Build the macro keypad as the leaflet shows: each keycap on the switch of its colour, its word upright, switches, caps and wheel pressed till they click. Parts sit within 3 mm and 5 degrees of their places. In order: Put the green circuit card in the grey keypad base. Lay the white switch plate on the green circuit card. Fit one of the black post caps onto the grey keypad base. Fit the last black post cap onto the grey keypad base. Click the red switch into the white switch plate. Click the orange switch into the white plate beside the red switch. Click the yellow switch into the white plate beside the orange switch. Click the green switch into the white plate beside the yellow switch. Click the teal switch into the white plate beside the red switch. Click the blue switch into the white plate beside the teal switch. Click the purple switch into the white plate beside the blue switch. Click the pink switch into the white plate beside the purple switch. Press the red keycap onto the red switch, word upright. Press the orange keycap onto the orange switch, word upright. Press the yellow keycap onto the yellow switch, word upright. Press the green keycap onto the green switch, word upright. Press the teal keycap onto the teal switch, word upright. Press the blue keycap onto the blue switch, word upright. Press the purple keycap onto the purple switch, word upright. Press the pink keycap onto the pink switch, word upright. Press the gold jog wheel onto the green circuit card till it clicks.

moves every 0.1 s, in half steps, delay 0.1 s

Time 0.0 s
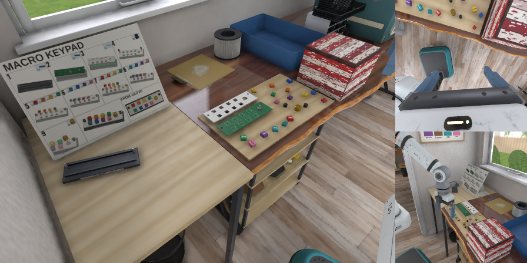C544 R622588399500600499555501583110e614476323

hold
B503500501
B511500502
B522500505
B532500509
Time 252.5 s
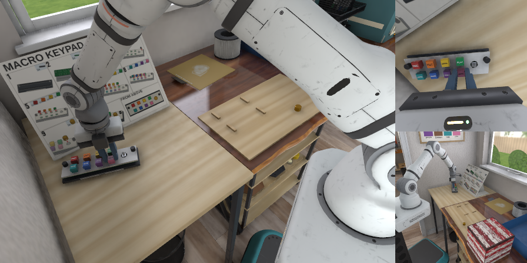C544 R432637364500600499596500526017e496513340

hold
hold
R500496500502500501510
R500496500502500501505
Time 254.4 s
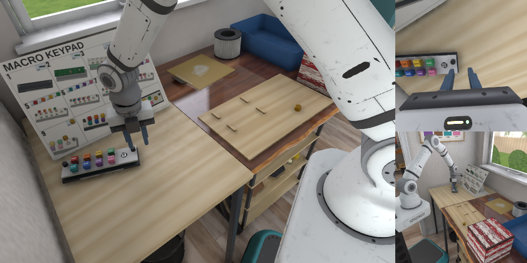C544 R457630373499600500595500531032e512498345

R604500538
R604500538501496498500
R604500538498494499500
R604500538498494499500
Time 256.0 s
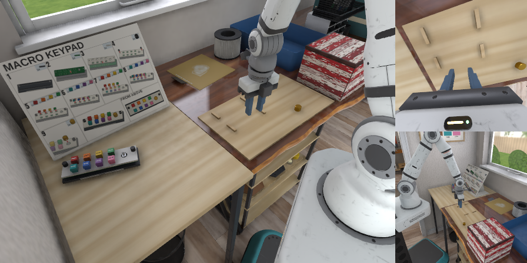C544 R544630405500600500589500545032e558487366

R603500540501494498500
R602500539501494498500
R600502538501496498500
R590506535501496498500
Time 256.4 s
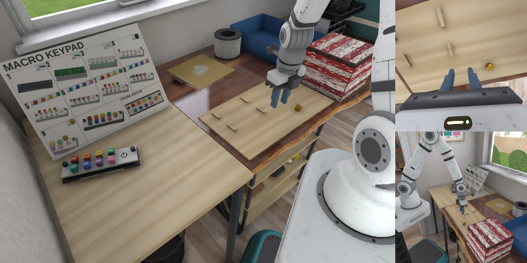C544 R565630414499600500588500548032e570489370

R577512530499496497500
R556520523
R537526516500498500500
R520524509
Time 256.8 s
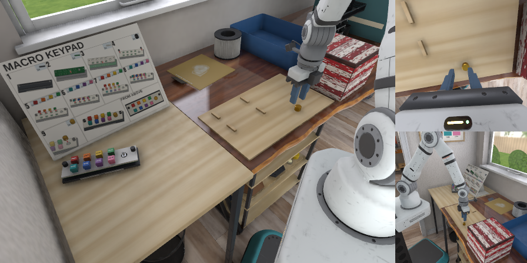C544 R580633419500600500586500550032e577493375

R509518505
R502510501
R498504499
hold
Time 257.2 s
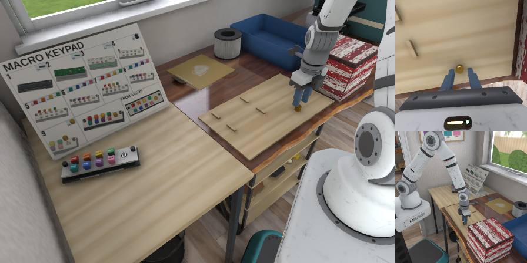C544 R582637420500600500586500551032e578494377

hold
hold
R498508499
R496516498
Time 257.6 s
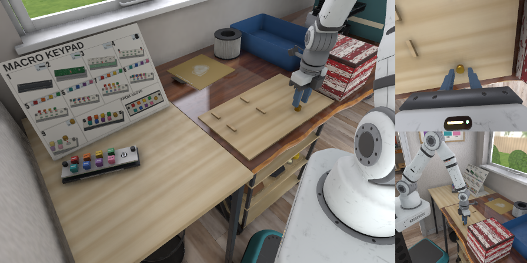C544 R581637420500600500586500551032e578495378

R496520498
R498518499
R500514500
R500508500
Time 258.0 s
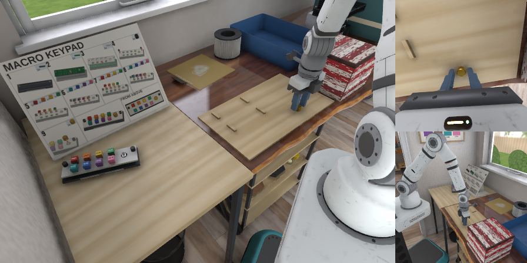C544 R581641419500600500586500551032e578497380

R500504500
hold
hold
R500498500500500500468
hold
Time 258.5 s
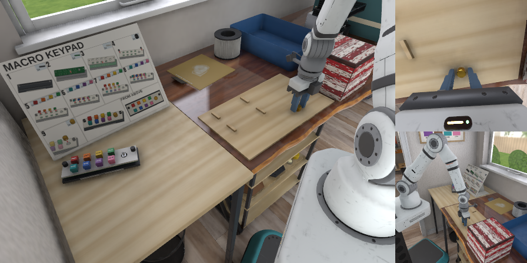C544 R581642419500600500586500551032e578497381

hold
hold
hold
hold
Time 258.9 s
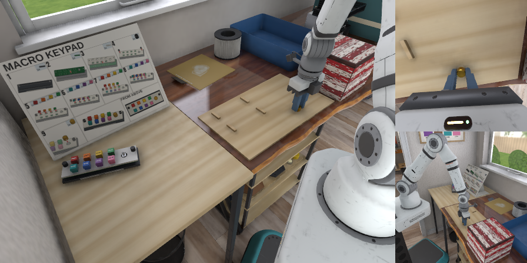C544 R581641419500600500586500551021e578497381

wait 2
R500484500
R496466498500498500500
R479450493501492498500
R454446484500484500500
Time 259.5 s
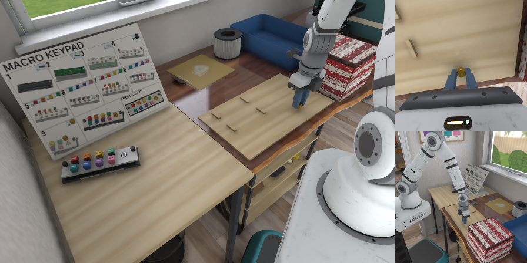C544 R579635419500600501585500553021e577493376

R426462473500478500500
R404482466498474499500
R395494463498472499500
R393498462499472502500
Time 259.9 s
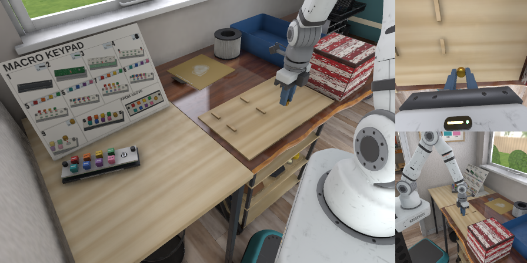C544 R561630413501600500574499567021e566488369

R394500461499472502500
R393500462499472502500
R392500464499472502500
R393500462499472502500
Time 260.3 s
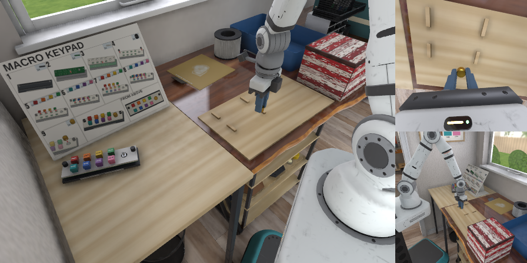C544 R539630405501600500559499581021e553487365

R393500462499472502500
R391500461499472502500
R393500462499472502500
R392500464499470502500
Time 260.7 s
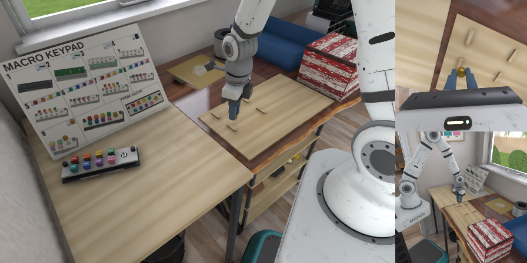C544 R517630397501600500541500591021e541488360

R393500462499470502500
R391500461499472502500
R393500462501472503500
R392500464499472502500
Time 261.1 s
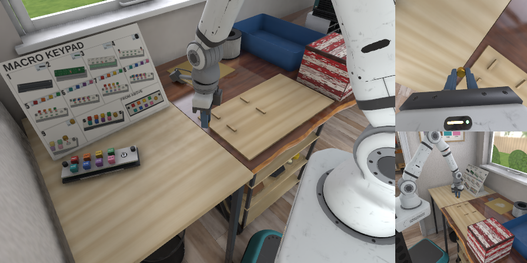C544 R495630389500600500521500598021e529491355

R392500464500472500500
R393500462500472500500
R393500462499472502500
R395498463499472502500
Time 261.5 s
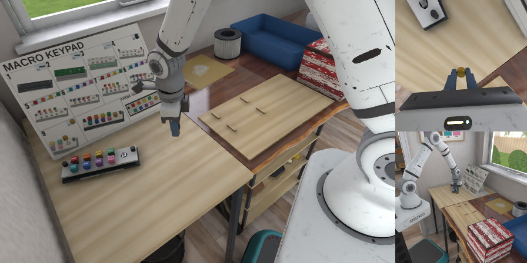C544 R472630381501600500501500600021e518496349

R395498463499472502500
R399500463500474500500
R408500468500476500500
R419502472499480502500
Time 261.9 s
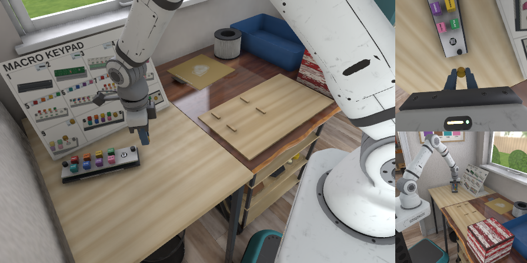C544 R451630373501600500482500598021e507502345

R435504476499484502500
R450506482501488503500
R469506490
R485508494
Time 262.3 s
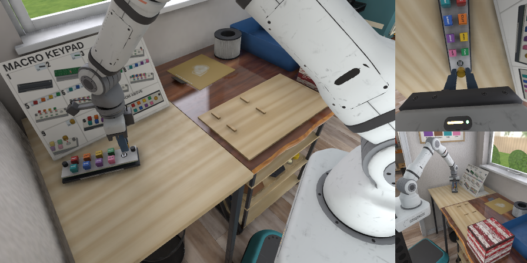C544 R440631369500600500473500596021e502507343

R494506499500500500500
R498502499
hold
hold
hold
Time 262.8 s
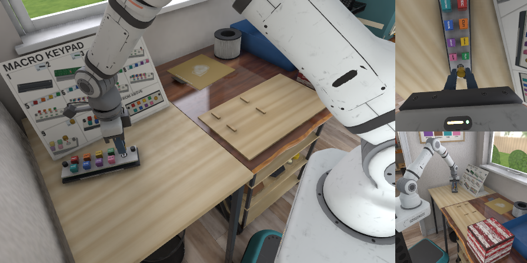C544 R439632369500600500473500596021e501508343

R500500500
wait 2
R498504499500502500500
R497508496
R497510496
R500510500
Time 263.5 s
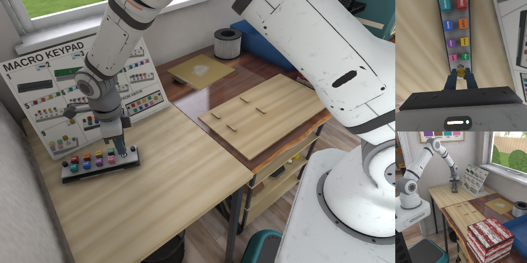C544 R439633369500600500474500597021e500509343

R500510500
R500508500
R500508500
R500510500
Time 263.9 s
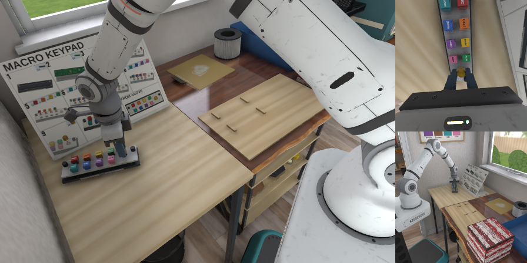C544 R439635369500600500474500597021e500510343

R500512500
R500512500
hold
hold
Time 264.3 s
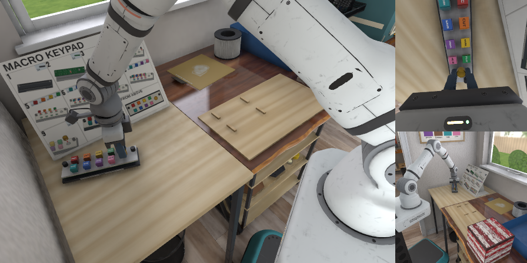C544 R439637369500600500474500597021e499510343

R500504500
R500500500500500500510
R500500500500500500505
hold
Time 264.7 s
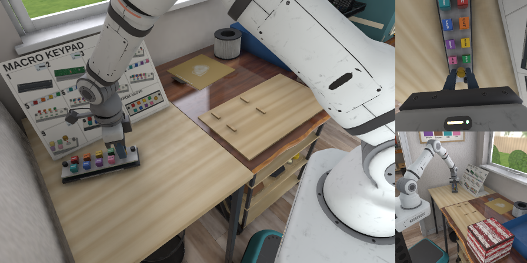C544 R439637369500600500474500597030e499510343

hold
R500498500
R500492500
R500486500
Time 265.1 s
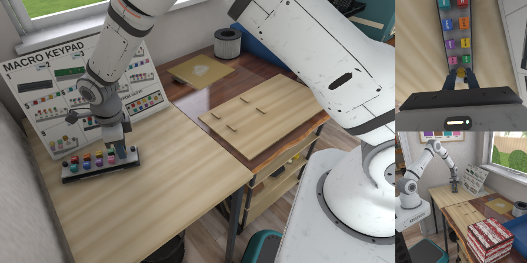C544 R439636369500600500474500597026e499510343

R501482498
R501484498
R500488500
hold
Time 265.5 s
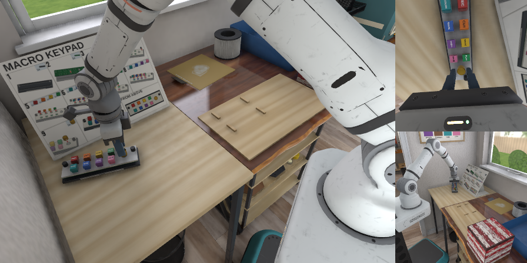C544 R439633369500600500474500597026e501508343

hold
R500500500500500500483
hold
hold
hold
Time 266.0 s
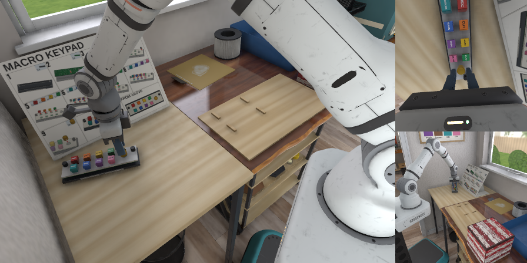C544 R439633369500600500474500597015e501508343

hold
hold
hold
R501504498
R501508498
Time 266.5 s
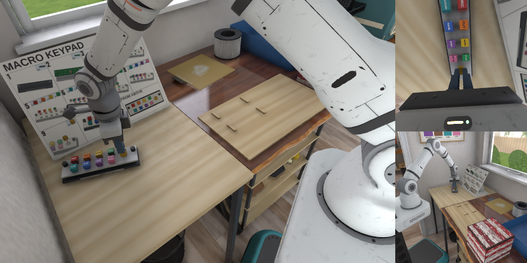C544 R439633369500600500474500597007e500508343

R500510500
R500506500
hold
hold
R499512502
